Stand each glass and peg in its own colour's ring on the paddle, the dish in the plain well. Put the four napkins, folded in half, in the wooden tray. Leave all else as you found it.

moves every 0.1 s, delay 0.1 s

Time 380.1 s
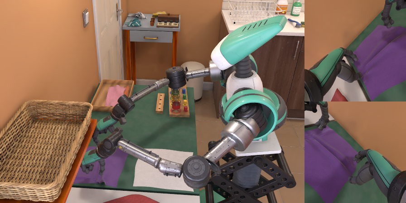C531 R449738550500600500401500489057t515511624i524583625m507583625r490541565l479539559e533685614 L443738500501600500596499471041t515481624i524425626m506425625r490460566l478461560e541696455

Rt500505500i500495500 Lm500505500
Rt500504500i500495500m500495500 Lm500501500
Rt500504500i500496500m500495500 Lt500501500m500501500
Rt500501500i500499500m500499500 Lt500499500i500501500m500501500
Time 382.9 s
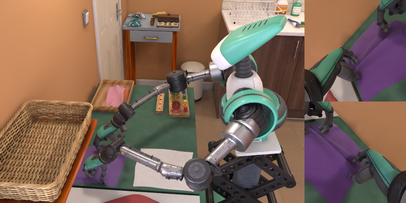C531 R449747547500600500401500488040t515519624i523574625m507574625r490541565l479539560e534688610 L445746503501600500595499469029t515476624i524431625m506431625r490460566l479461560e543699456

R500502500 L500502500
R500502500 L500502500
R501503500 Li500499500
L500502500
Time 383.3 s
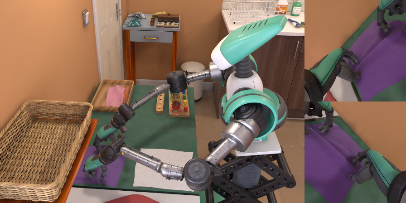C531 R449747547500600500401500488040t515519624i523574625m506574625r490541565l479539560e534689610 L445747502500600500595500469029t515476624i524431625m506431625r490460566l479461560e543699456

hold
L500503500
R500503500 Li500499500
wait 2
Rt500504500i500496500m500496500 Lt500497500i500503500m500504500
Rt500505500i500495500m500495500 Lt500496500i500504500m500505500
Rm500495500 L500502500
Rt500506500i500495500m500495500 Lt500495500i500504500m500505500
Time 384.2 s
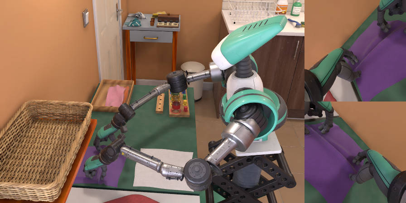C531 R449747547500600500401500488038t515520625i524572626m506573625r490541565l479539560e534689610 L445747502500600500595500469028t515476624i524433625m506433625r490460566l479461560e543699456

Ri500495500m500495500 Lt500495500i500504500m500505500
Rt500506500i500494500m500495500 Lt500495500i500504500m500505500
Rt501502500i500493500m500495500 Lt500495500i500504500m500506500
R500503501i500493499m500495500 Lt500495500i500504500m500501499
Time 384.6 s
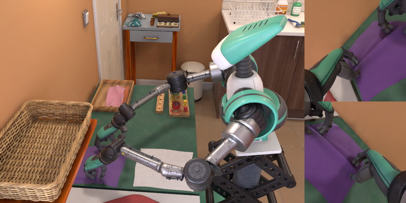C531 R449747547500600500401500488031t515521625i524569626m506566625r490541565l479539560e534689610 L445747503500600500595500469019t515471624i524438625m506437626r490460566l479461560e543699456

Ri500497499m500495500 L501503499t500495500i500504500
Rm500495500 Lt500495500i500505500
Rm500495500 Lt500495500i500505500
Rt500499500m500494500 Lt500494500i500505500
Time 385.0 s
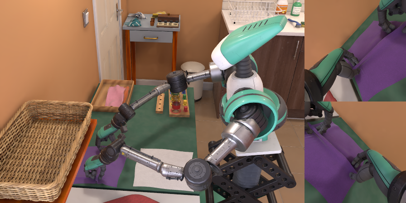C531 R449747547500600500401500488024t515523625i524564625m506560626r490541565l479539560e534689610 L445747502500600500595500469011t515467625i524443625m506438625r490460566l479461560e543699456

Rm500494500 Lt500493499i500505500
Rm500494500 Lt500496499i500505500
Rt500504499i500499500m500498499 L499503500t500498499i500505499
R500504500t500509499i500497500m499497498r500500499l500500498 L499502500t500494498i500501499
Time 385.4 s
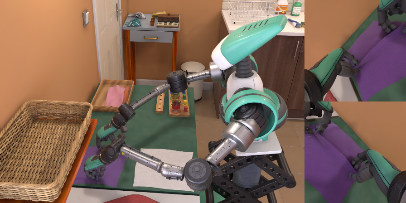C531 R449747547500600500401500487022t515523625i524565625m507555626r490541565l479539560e534689610 L445747502501600500595499469007t515465625i524448626m506438625r490460566l479461560e543699456

Rr500500497 Lt500490498i499502499m500502500r500500498l500500498
Rl501500497 Lr500500497
Rt500505499i499497499m500498500r500500497 Lr500500497l501500497
Rt500503499i499496499r499500497l501501498 Lt501493498r500500497
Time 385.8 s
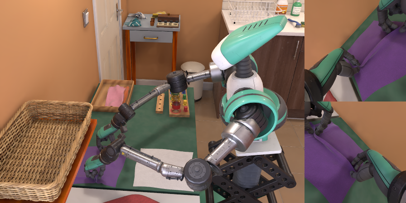C531 R449747547500600500401500488013t515530624i524564626m506553624r490541563l479539558e534689610 L445747502501600500595499469002t515462625i524450625m506439625r490460564l479461558e543699456

Rm500498500l500501498 L499502500t501493498i499503499m500501500r500500497l501500498
Rr500501498 Lr500499498l500499498
Rt500501500r500501499l500500499 Lr500499498
Ll500499499
hold
Rm500499500 Ll500500499
Ri500496499
Rt500501500
hold
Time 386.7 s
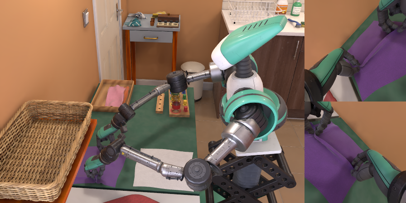C531 R449747547500600500401500488007t515534623i524562625m506550624r490541560l479540555e534689610 L445747503501600500595499469001t515462625i524450626m506440625r490459560l479460554e543699456

R501504500
Rm500499500
hold
Rt500501500i499496500
hold
hold
R501504501t500501500i500495499m500499500
hold
Rt500501500
Rt500502500m500498499
Ri499495499
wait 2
R502504500i499494499
Rt500502500
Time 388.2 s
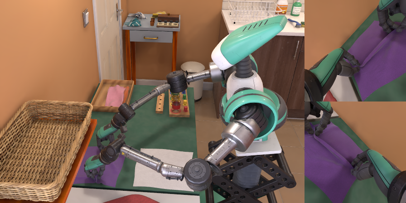C531 R449747547499600500401499488004t515536624i524561626m506548625r490541560l479540555e534689610 L445747502501600500595499469001t515462625i524450626m506440625r490459560l479460554e543699456

Rm500498500
hold
Rt500503499i500494498m500497499
Rm500497499
hold
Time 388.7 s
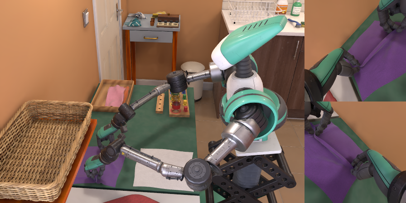C531 R449747547499600500401499488002t515536624i524559626m506548625r490541560l479540555e534689610 L445747503501600500595499469001t515462625i524450626m506440625r490459560l479460554e543699456

Ri499496499m500497499
hold
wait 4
R501503500499500500500 L499503500
hold
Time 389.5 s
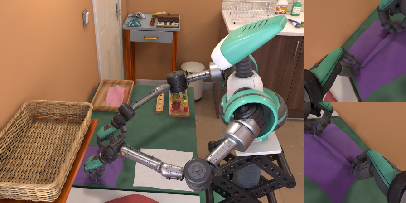C531 R449747547500600500401500487000t516536624i523554625m507548625r490541560l479540555e534689610 L445747503501600500595499469001t515462625i524450626m506440625r490459560l479460554e543699456

hold
hold
Rt500507498i500498499m499495498 Lt501489496i499505498m500502499
Rt501513496i499495498m499492496r500500499l500501499 L499502499t502483494i498508497m500505498r500499499
Rt501515495i499494498m499491495r500501498l500501498 Lt502481492i498509496m499506497r500499498l500499498
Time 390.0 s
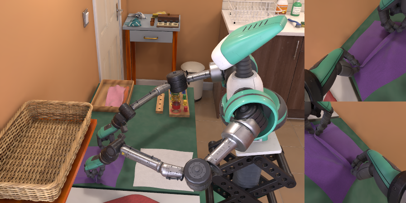C531 R449747547499600500401499487000t516537624i523553624m507548625r490541560l479540555e534689611 L445747503501600500595499469000t515461625i524450625m506441624r490459560l479460554e543699456

Rt501515495r500501497
Rl500501498 L500501500t503484494r499499498l500499498
Rr500501498l500501498 Lm500502499r499499498
Ri499496499 L500502500
Ll500500499
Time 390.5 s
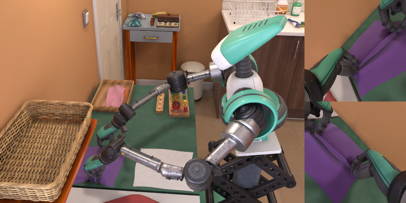C531 R449747547499600500401499488000t516538624i523551624m508547625r490543557l478542552e534689611 L445747502500600500595500469000t514457623i525449625m506444623r490457557l478458552e543699456

Rt500515495
hold
Rt500516494
R500502499 L500501500
R500501499i499496498 L500500500
R500498499 L500497500
R500495499 L500494501
R500492500 L500491501r500499499
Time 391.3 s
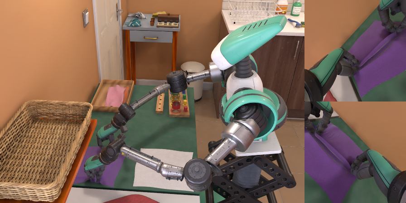C531 R449747547500600500401500488000t516538624i523551624m508547625r490543556l478542551e534689611 L445747502501600500595499469000t514457623i525449626m506444623r490457556l478459551e543699456

R501490500 L500490501
R501489500 L500489500
R500489500 L500489500
R500489500 L500489500
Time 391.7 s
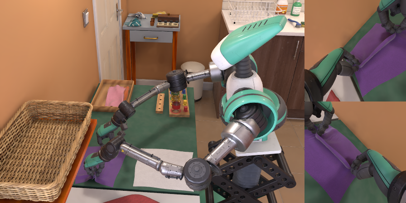C531 R450744547500600500401500487000t516538624i523551624m508547625r490543556l478542551e534688612 L445743503500600500595499469000t514456623i525449625m506444623r490457556l478458551e542698455

R500489500 L500489501
R500489500 L500489501
R500490500 L500489501
R500490500 L500490501
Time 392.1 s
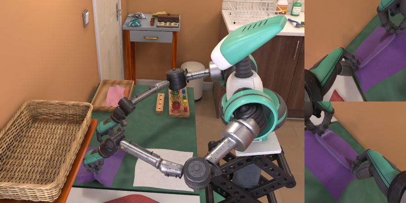C531 R449739547500600500401500488000t516538624i523551624m508547625r490543556l478542551e533686612 L445739503500600500595500469000t514456623i525449625m506444623r490457556l478459551e542697455

R500490500 L501491500
R500492500 L501492500
R501494500 L500494500
L500496501
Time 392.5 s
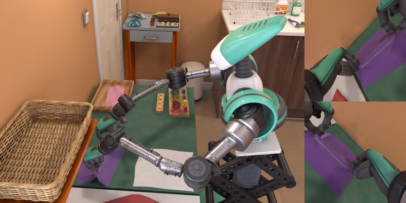C531 R449735547500600500401500488000t516538624i523551624m508547625r490543556l478542551e533685612 L445735503500600500595499469000t514456623i525449625m506444623r490457556l478458551e541696455

R500498500
L500499500
hold
hold
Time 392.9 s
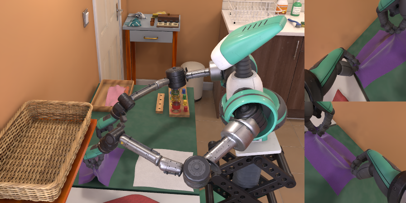C531 R449734547500600500401500488000t516538624i523551624m508547625r490543556l478542551e533684613 L445734503500600500595499469000t514456623i525449625m506444623r490457556l478458551e541695455

hold
R501497500 L501497501
R501494501 L501494501
R501490502501500501500 L501490501500500501500
R501488502 L501488502
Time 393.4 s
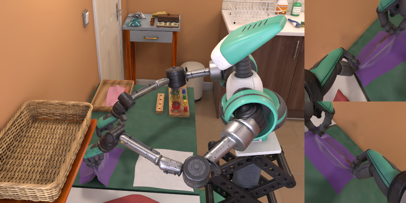C531 R449733547500600500401500488000t516538624i523551624m508547625r490543556l478542551e533684613 L445732504500600500595499469000t514456623i525449625m506444623r490457556l478459551e541695455

R501485502500500501500 L501485503500500501500
R501483503500500502500 L502483503500500502500
R501480504e500489509 L502480504
R502478506500500502500 L502478506500500502500
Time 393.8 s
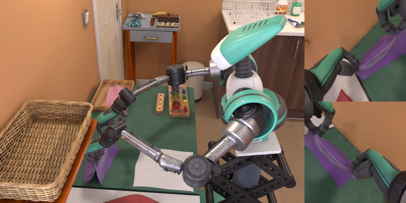C531 R450727548497600500401497488000t516538624i523551624m508547625r490543556l478542551e533682615 L445726505498600500595502469000t514456623i525449625m506444623r490457556l478458551e541694454

R502476509500500502500 L502477511500500502500
R503477513500500502500 L503477514500500502500
R502476516500500503500 L503477518501500503500
R502478520501500503500 L503479520501500503500
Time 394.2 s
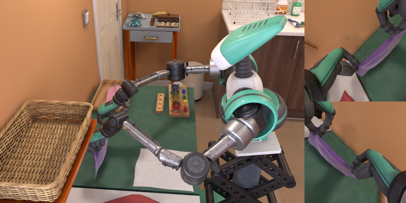C531 R450717552494600500401494488000t516538624i523551624m508547625r490543556l478542551e533678620 L446717509495600500595505469000t514456623i525449625m506444623r490457556l478458551e539691455

R503480523501500502500 L503480523500500503500
R503482524500499502500 L503482525500500502500e491493509
R502484525500500502500 L502484526500500503500
R501486526500500502500 L501486527500500503500
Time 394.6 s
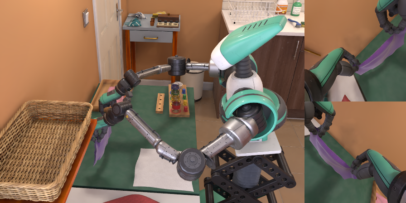C531 R451709562490599501401490487000t516538624i523551624m508547625r490543556l478542551e535676629 L447709519491600500595509469000t514456623i525449625m506444623r490457556l478459551e536689458

R501487527501500503500e508494522 L501488527500500503500
R500489529501500503500e510495523 L500490528501500503500
R499492529500500502500e510497521 L500492529501500503500
R499494529500500502500 L499495530500500503500
